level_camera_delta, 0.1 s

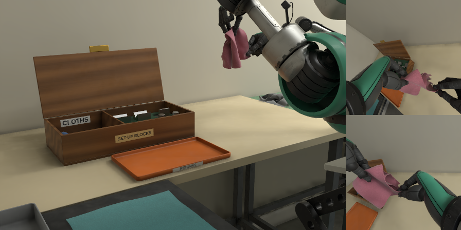R 271 168 1420, -67 57 -47, -57 0 82, 0, tips 15 41 126, 24 49 125, 9 51 127, -10 43 56, -22 42 51. L 199 89 1372, 1 100 0, 97 -1 -23, 0, tips 13 -35 126, 24 -47 125, 9 -51 127, -10 -43 56, -22 -42 51. Base. Camera 434, 0 27 96, 100 1 0

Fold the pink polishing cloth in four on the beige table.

R498460498500500500500t502523492i497490496m497490494r500500500l501499500 L497459497500500500501t505473490i497510496m497512494r500500500l500500500 B500500500
